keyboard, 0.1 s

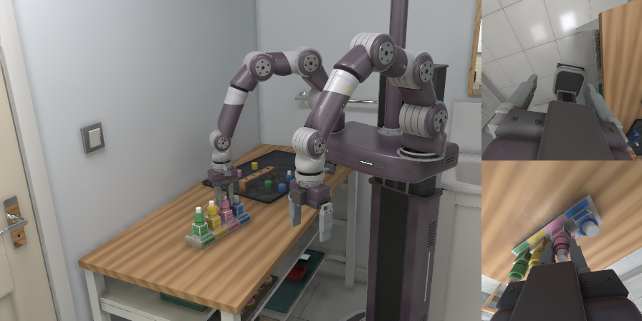R -89 639 1433, 0 100 0, 90 0 43, 31. L 146 530 1006, 0 100 0, -58 0 82, 94. Base. Camera 742, -2 32 95, 100 5 0

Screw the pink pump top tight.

R> e11 x10
